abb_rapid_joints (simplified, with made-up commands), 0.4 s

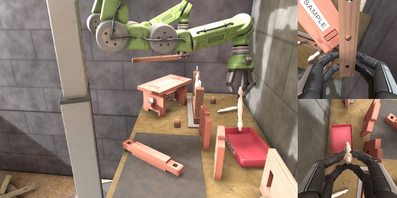R joints 2 -16 89 28 116 131 -38, 498 -282 210, -6 -27 -96, -97 26 -1, 6, tips 18 -9 144, 18 13 145, -18 5 146, -18 -4 146. L joints 5 -25 90 51 115 154 18, 468 230 257, 0 0 -100, 4 100 0, 31, tips 18 23 146, 18 -23 146, -18 -23 146, -18 23 146. Torso joints 818. Base. Camera -31 -977 534, 22 90 -39, 97 -25 -2
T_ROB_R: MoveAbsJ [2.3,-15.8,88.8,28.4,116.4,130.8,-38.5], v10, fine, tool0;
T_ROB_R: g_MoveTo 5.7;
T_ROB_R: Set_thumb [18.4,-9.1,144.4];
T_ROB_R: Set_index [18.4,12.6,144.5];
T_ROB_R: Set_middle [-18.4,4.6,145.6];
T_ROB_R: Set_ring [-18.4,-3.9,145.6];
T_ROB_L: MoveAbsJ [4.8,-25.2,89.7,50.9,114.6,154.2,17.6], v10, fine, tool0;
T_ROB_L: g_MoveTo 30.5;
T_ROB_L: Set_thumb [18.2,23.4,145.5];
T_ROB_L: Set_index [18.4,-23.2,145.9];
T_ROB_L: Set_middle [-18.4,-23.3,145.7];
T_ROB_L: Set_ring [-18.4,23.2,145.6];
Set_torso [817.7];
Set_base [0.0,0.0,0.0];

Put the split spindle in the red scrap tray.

T_ROB_R: MoveAbsJ [10.8,-9.9,80.6,27.3,118.0,121.4,-42.3], v300, fine, tool0;
T_ROB_R: g_MoveTo 0.0;
T_ROB_R: Set_thumb [18.4,25.8,118.6];
T_ROB_R: Set_index [18.4,-35.2,102.7];
T_ROB_R: Set_middle [-18.4,-44.4,97.5];
T_ROB_R: Set_ring [-18.4,45.4,96.0];
T_ROB_L: MoveAbsJ [4.8,-25.1,90.0,50.3,114.3,154.5,17.4], v10, fine, tool0;
T_ROB_L: g_MoveTo 16.1;
T_ROB_L: Set_thumb [18.2,-14.7,124.5];
T_ROB_L: Set_index [18.4,28.8,109.2];
T_ROB_L: Set_middle [-18.4,28.7,108.2];
T_ROB_L: Set_ring [-18.4,-29.4,108.1];
